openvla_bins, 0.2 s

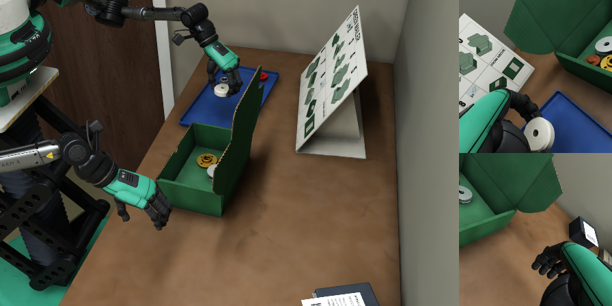R -181 131 1033, -1 77 64, 100 -1 2, 56, tips 15 12 125, 21 82 125, 4 82 125, -12 83 121, -27 85 110. L -20 -187 1439, -1 77 64, -83 -36 42, 43, tips 15 -17 124, 24 -74 125, 6 -76 125, -10 -42 56, -22 -42 51. Base. Camera 1656, 0 -77 -64

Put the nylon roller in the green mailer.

128 128 128 128 128 128 148 128 128 128 128 128 128 128 128 128 128 128 128 128 128 128 119 150 90 128 157 151 74 128 128 128 128 128 128 128 128 128 128 128 128 128 128 128 128 128 128
